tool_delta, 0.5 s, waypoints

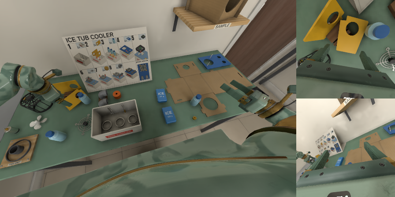R 341 322 262, -54 7 84, 79 37 48, 110. L -455 451 276, -11 98 18, 74 20 -64, 94. Base. Camera 517, 0 85 52, 100 0 0

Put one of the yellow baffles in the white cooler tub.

R500500500500500500500 L498507538500501500500 B500500500
